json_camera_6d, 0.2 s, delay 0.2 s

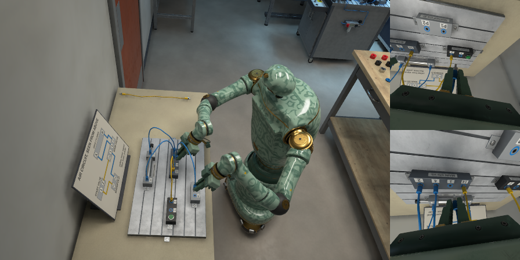R -81 130 1487, -59 66 47, 34 72 -60, 12. L 8 247 1304, -66 56 50, -2 65 -76, 11. Base. Camera 1324, 8 -67 -74
{"right": {"position": [-0.081, 0.130, 1.487], "rotation": [0.735, 0.196, 0.650, 0.338, 0.724, -0.601], "gripper": 0.012}, "left": {"position": [0.008, 0.247, 1.304], "rotation": [0.752, 0.509, 0.418, -0.019, 0.651, -0.758], "gripper": 0.011}, "base": [0.000, 0.000, 0.000]}

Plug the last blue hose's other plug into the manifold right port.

{"right": {"position": [-0.088, 0.147, 1.503], "rotation": [0.735, 0.196, 0.649, 0.338, 0.724, -0.601], "gripper": 0.000}, "left": {"position": [0.006, 0.249, 1.303], "rotation": [0.750, 0.522, 0.406, -0.026, 0.636, -0.771], "gripper": 0.000}, "base": [0.000, 0.000, 0.000]}
